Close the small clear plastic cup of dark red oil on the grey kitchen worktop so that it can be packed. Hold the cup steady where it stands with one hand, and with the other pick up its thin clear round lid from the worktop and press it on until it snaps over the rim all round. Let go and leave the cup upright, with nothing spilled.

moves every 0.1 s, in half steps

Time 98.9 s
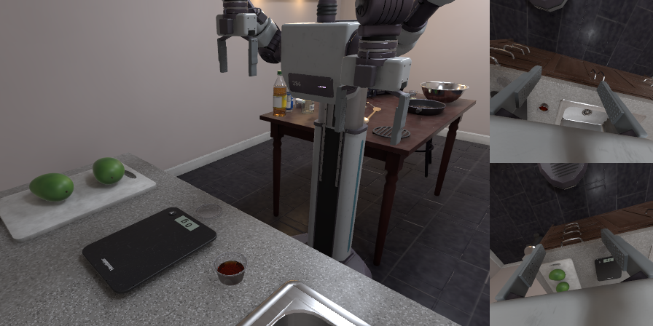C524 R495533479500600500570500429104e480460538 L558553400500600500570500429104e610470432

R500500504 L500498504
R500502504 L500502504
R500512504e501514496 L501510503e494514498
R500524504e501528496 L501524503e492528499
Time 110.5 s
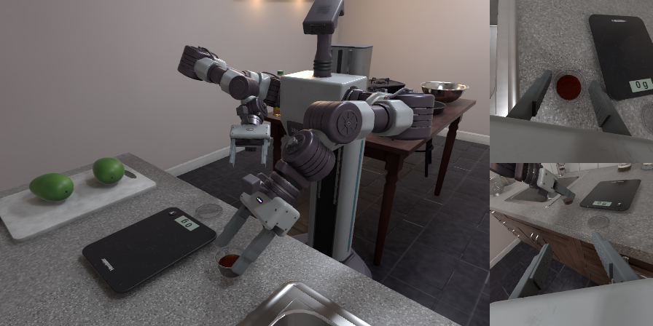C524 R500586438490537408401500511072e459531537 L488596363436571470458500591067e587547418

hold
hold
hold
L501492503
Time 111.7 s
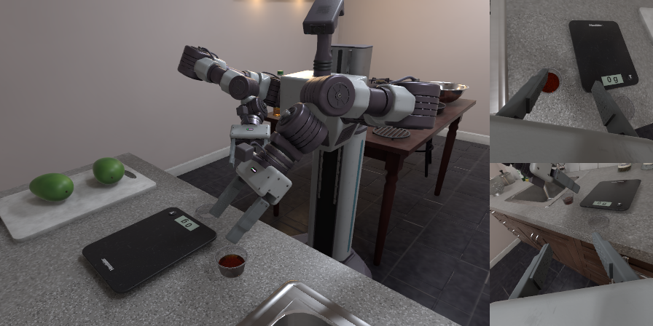C524 R500586438490537408401500511072e459531537 L485587377435571473462501592080e589542419

L475500613501520498500
L475500613500520500500
L476500615500522500500
L479504608500518500500e490496503
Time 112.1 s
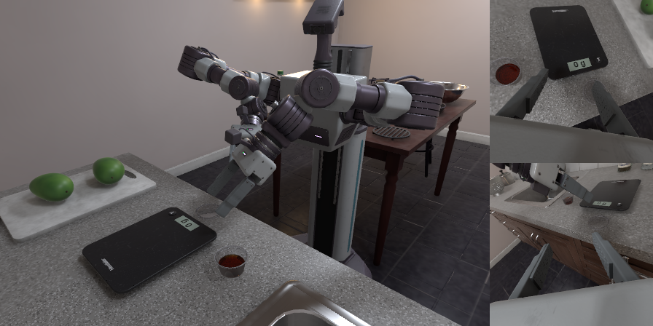C524 R500586438490537408401500511072e459531537 L481587398432571481474501597080e590542419

L481506593502514501500
L486508570502508501500
L490506548
L496504526
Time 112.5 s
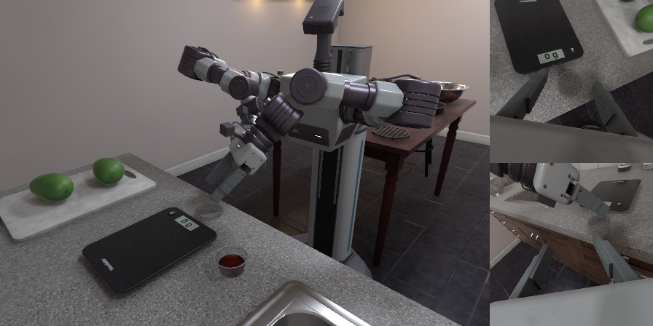C524 R500586438490537408401500511072e459531537 L478588412431571486481500598080e588542419

hold
L500498504
hold
hold
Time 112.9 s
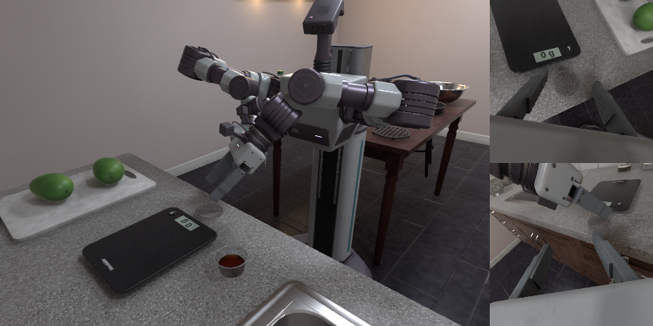C524 R500586438490537408401500511072e459531537 L477589414431571486481500598080e588542420

hold
hold
hold
L500498500
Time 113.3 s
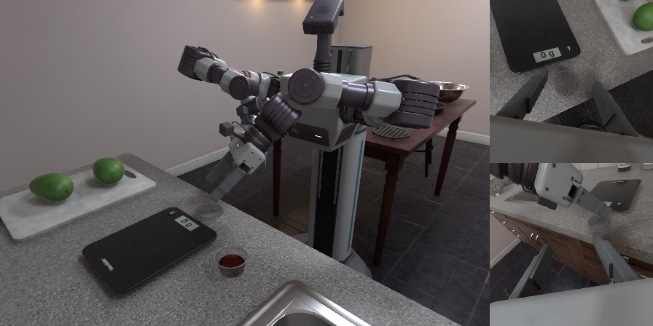C524 R500586438490537408401500511072e459531537 L477589414431571486481500598080e588542420

hold
hold
hold
L495512502500502500497
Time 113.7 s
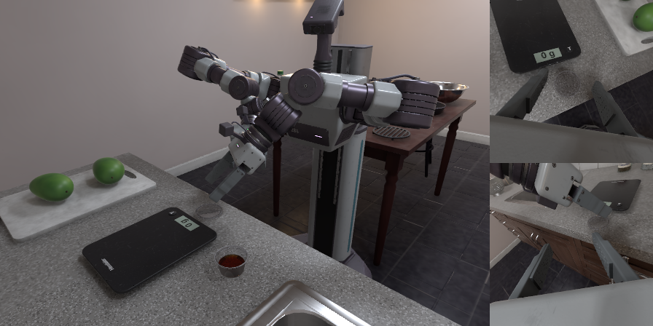C524 R500586438490537408401500511072e459531537 L477589413431571486481500598080e588542420

L489528500
L484546498
L483552500
L489548500
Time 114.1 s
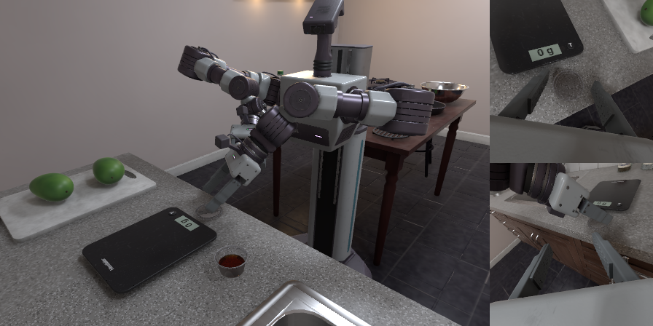C524 R500586438490537408401500511072e459531537 L475597413431571487482500598077e585546419

L496532500
L501518503
L501512503
L501506503
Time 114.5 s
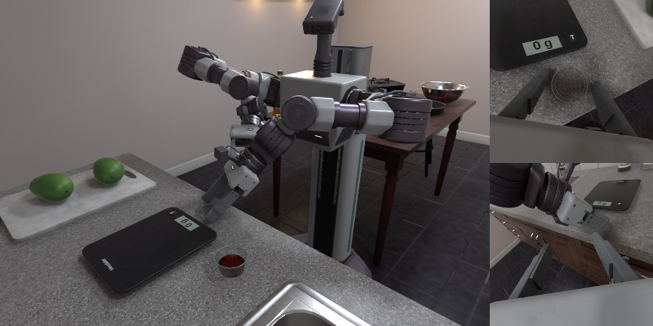C524 R500586438490537408401500511072e459531537 L474602413430571487482500598077e585549418

hold
hold
L499504502499500497494
hold
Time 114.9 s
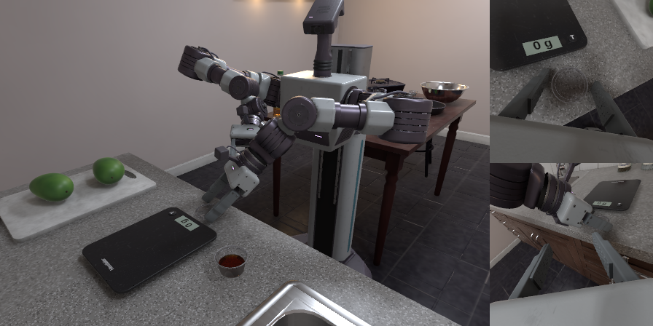C524 R500586438490537408401500511072e459531537 L474602413430570487482500598076e585550418

L500502500499500497496
hold
L503502499
hold
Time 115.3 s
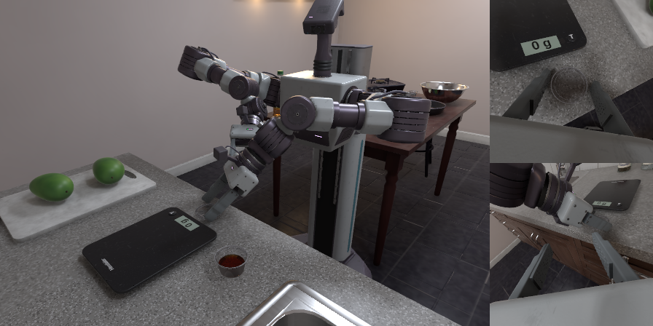C524 R500586438490537408401500511072e459531537 L474602413431571487482500598072e585549418

L502502501500498500487
hold
hold
hold
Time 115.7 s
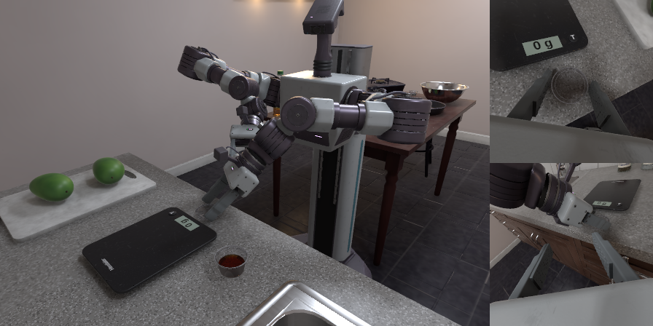C524 R500586438490537408401500511072e459531537 L474602412430571487481500598066e585550418

hold
L501500503498502499492
R501498498 L501494503
R499498487 L502484501
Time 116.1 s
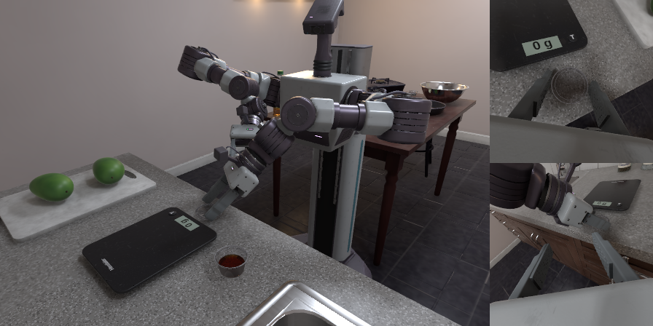C524 R500586438490537408401500511072e459531537 L474602413430571487482500598065e585549418

R497500469e501514486 L503462497
R495502447e506520474 L504438489
R492502426 L508424473500502500500
R491502408 L515416452501504498500
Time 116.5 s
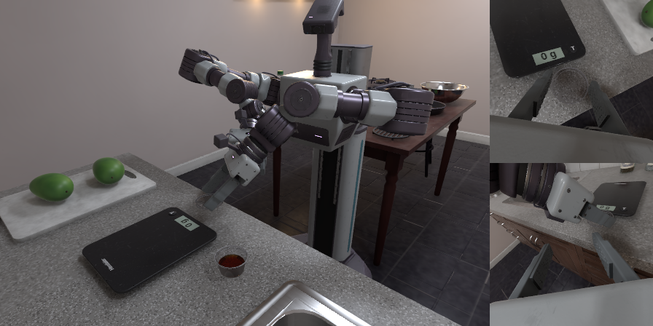C524 R498586428490538408401500511072e460534532 L475592410430571487483501598065e586544419

R488502399 L521430429501506498500
R488502399 L527452414500506500500
R487502396498500499500 L532476401
R489502397e542528441 L534488397499504502500
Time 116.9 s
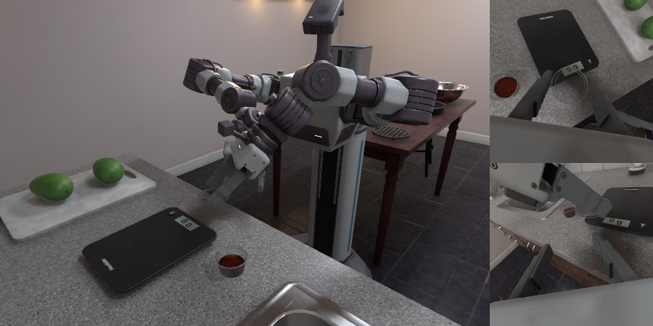C524 R496587408490538408401500511072e465541522 L480582394430571490486500599065e587540420

R488500399 L534496397500504500500
R488500401 L533498399500504500500
R489500408 L530498407498504499500
R492500422 L524500421
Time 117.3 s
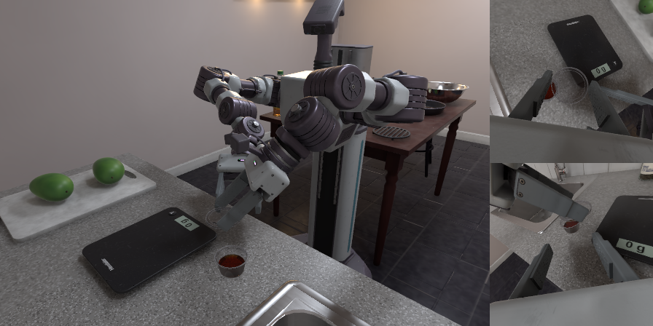C524 R494588387490538408401500511072e475546510 L486582373430571493490499599065e581539422

R493498446 L517502445e437502518
R494498465 L511500466e452506513
R498498484 L508500484
R500498496
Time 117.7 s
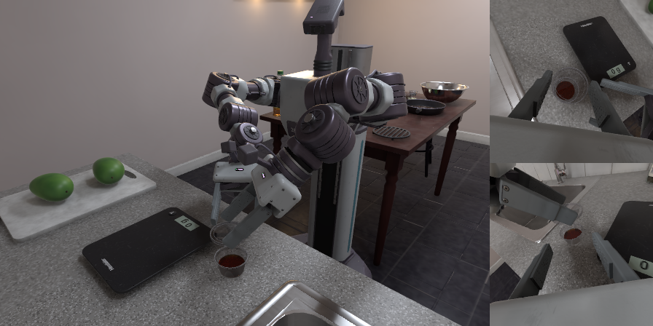C524 R493589378490537408401500511072e482549505 L488582364430571493490500600065e573539425

hold
hold
hold
hold
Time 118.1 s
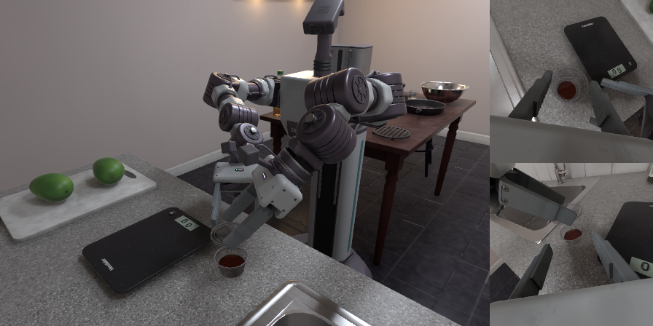C524 R493589378490537408401500511072e482549505 L489582364430571493490500600065e573539425

L502500507
L503500510
hold
hold
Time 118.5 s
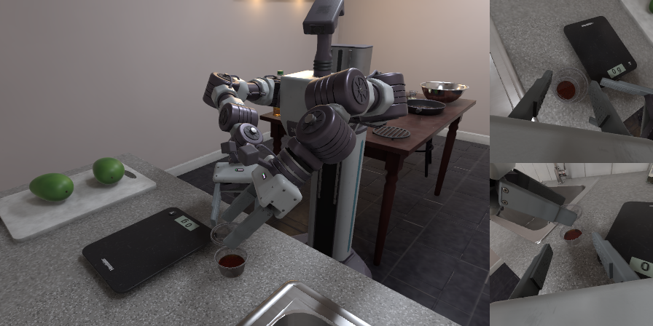C524 R493589378490537408401500511072e482549505 L489583364430571493490500600065e574539424

hold
hold
R499502497501500498497 L502500507
R500510489501500498496 L502502507
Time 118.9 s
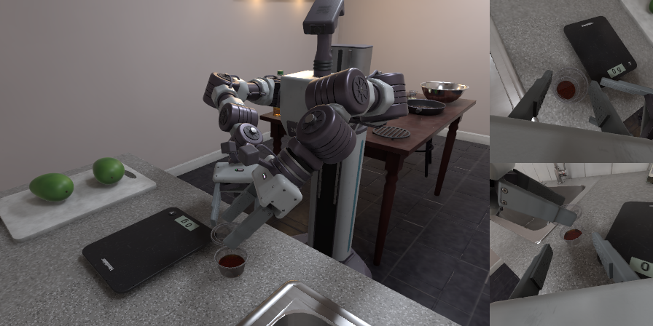C524 R492589378490537408401500511070e482549504 L489583364430571493490500600065e574539424

R500520478 L502504505
R499530470 L502506505
R497532464 L502506505
R497532464 L503506508
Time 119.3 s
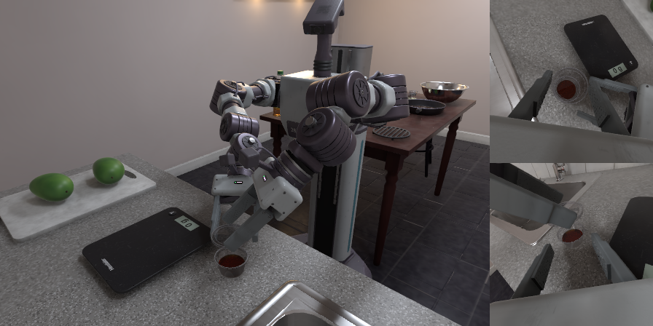C524 R492594372491538408401501511068e488555500 L489584364430571493490500599065e575539424

R497526469499502502500 L503506508
R498522473 L504506506
R498516482 L502506505
R499508491498500499492 L502504505
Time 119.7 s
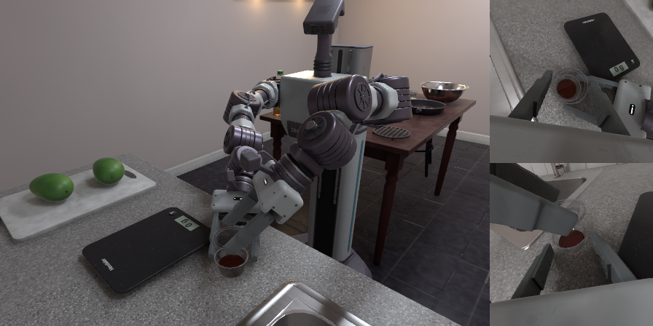C524 R492599366490538408401500511068e498563494 L489585364430571493490500600065e576540423

R500504500
R500502504500500500500 L502500507
R502502507
hold
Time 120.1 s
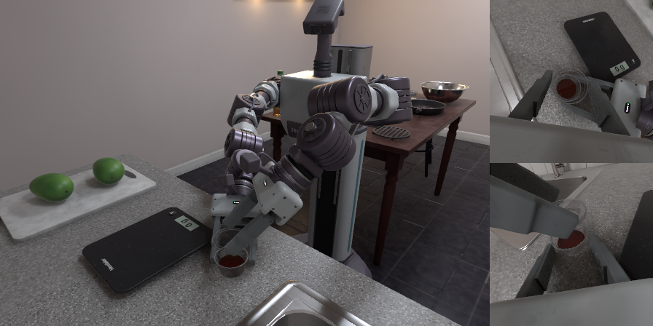C524 R492601364490538408401500511060e501564494 L489586364430571493490500600065e576541423

hold
R499498508500500500486
hold
R500498506
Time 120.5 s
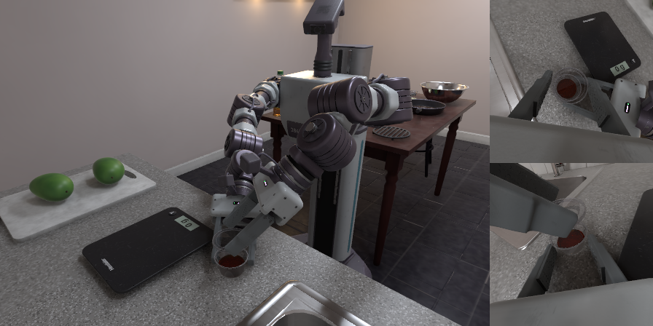C524 R491601364490538408401500511052e500564494 L489586364430571493490500600065e576541423

hold
hold
hold
hold
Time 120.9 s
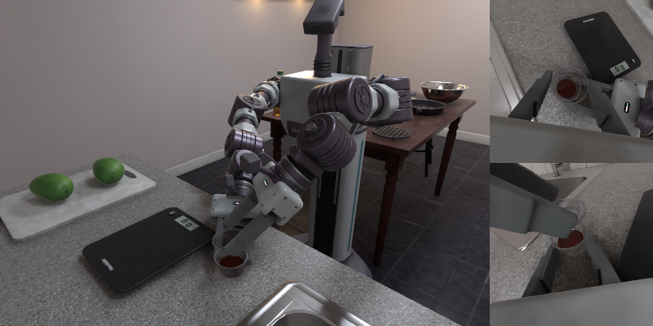C524 R491601364490538408401500511048e501565493 L489586364430571493490500600065e576541423

hold
R502498512
hold
R500498511
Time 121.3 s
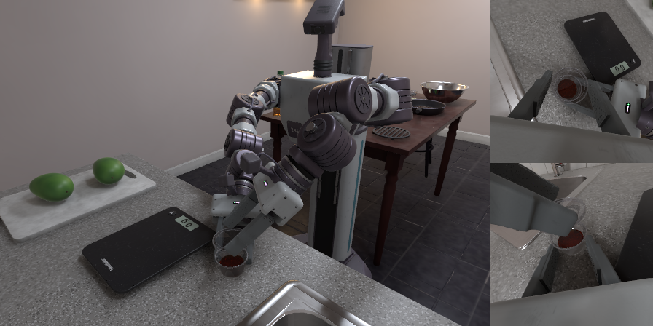C524 R491601365490538408401500511048e500564494 L489586364430571493490500600065e576541423

hold
hold
hold
hold
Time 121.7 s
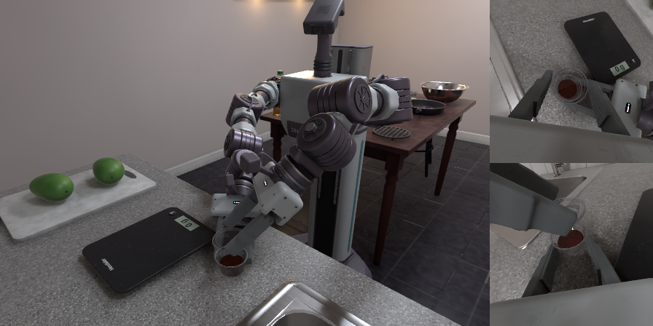C524 R491601365490538408401500511048e499564494 L489586364430571493490500600065e576541423

hold
L500504506
L499510508
L499518508
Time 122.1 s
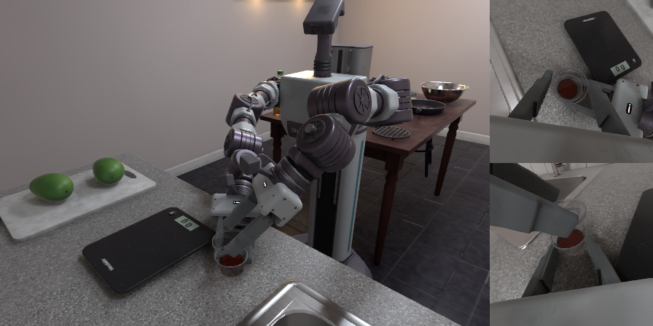C524 R491601365490538408401500511048e499564494 L489587364430571493490500599065e576541423

L499522508
L502524507
L502520505
L502516505
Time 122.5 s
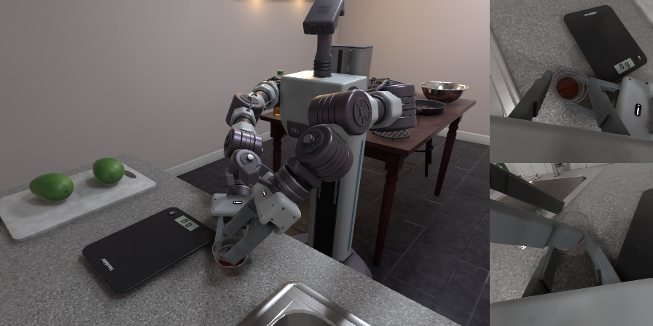C524 R491601365490538408401500511048e499564494 L489591365430571493490500600065e578544421

L500514504
L500510506
L500506506
L502504507
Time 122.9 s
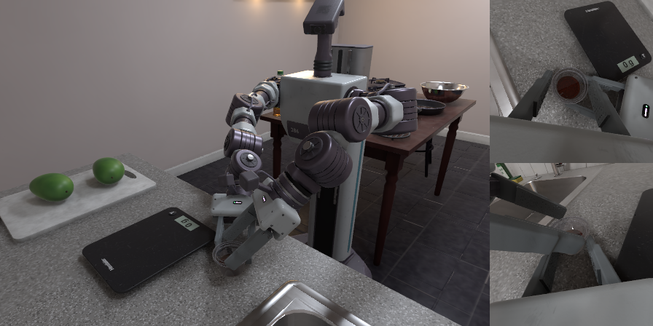C524 R491601365490538408401500511048e499564494 L489594365430571493490500600065e579545421

L502506505
L502506505
L502510505
L502512505
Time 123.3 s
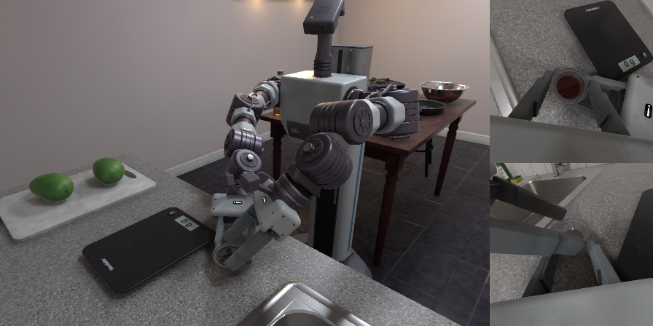C524 R491601365490538408401500511048e500564494 L489595365430571492490501599065e580546420

L502514505
L502516505
L502520505
L502522505
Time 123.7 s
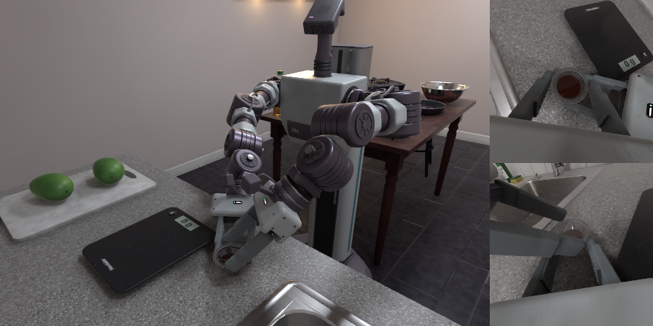C524 R491601365490538408401500511048e500564494 L489595365429570492490501600065e581547420

L502526505
L503528503
L503532503501500496500
hold
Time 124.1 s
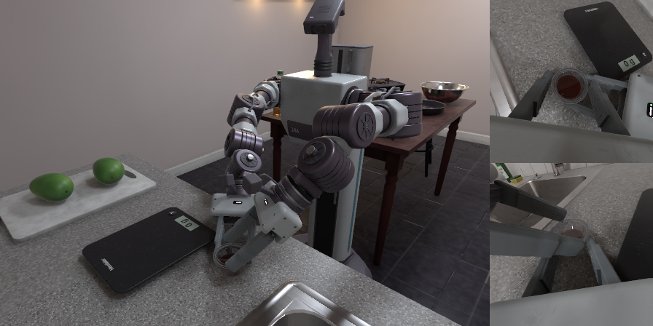C524 R491601365490538408401500511048e500565494 L489595365428569493490501600065e581547419

hold
hold
R499500502
hold
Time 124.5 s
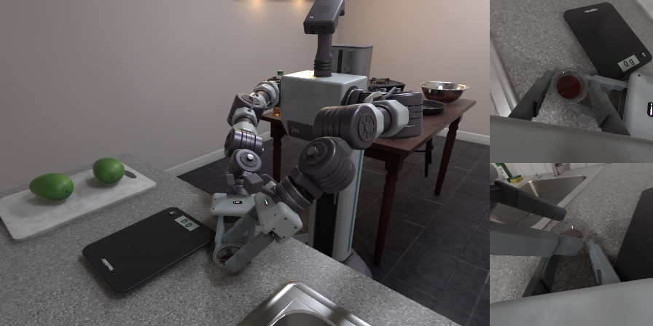C524 R491601365490538408401500511048e500565494 L489595365428569493491501600065e582547419

hold
hold
R500498504500500500515 L503524503
R500496504500500500520 L503516503
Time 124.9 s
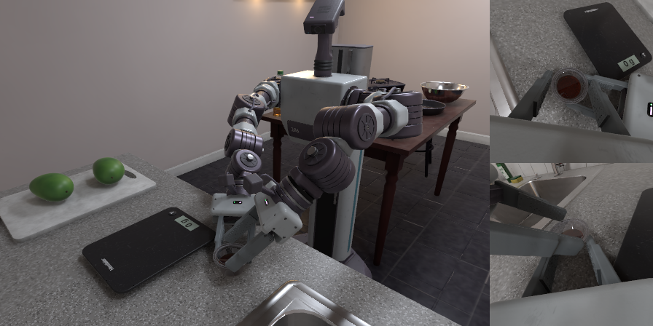C524 R491601365490538408401500511048e500565494 L489595365428569492491501600065e581547419

L503512503
R499494502 L503510503500500494513
R500494504 L502508505
R502492505 L502504505
